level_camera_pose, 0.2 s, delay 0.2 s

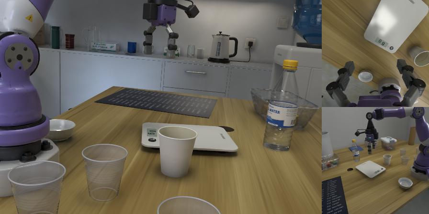R -1 65 754, 0 100 0, 59 0 -81, 82. Camera 264, 2 24 97, 100 -7 0
R500516438500600500559500419082

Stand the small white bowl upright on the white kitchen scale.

R496518438501600498555498417042
